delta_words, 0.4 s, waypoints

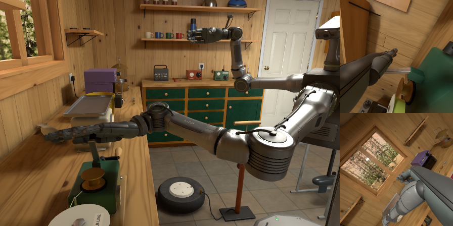R 163 -73 1359, -64 11 -76, -76 0 64, 114, tips 18 -13 147, 25 124 148, 5 125 149, -15 125 145, -33 123 122. L -213 313 542, -35 68 -64, 86 51 8, 36, tips 66 -123 89, 32 -171 116, 5 -182 121, -21 -173 116, -47 -143 105. Camera 1330, 0 28 96, 100 -1 0

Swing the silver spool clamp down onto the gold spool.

R left 1 tipaway 0 L right 1 down 33 near 14 tipaway 16 ccw 4 tipleft 4 open 1t500500499m500500501l499497496
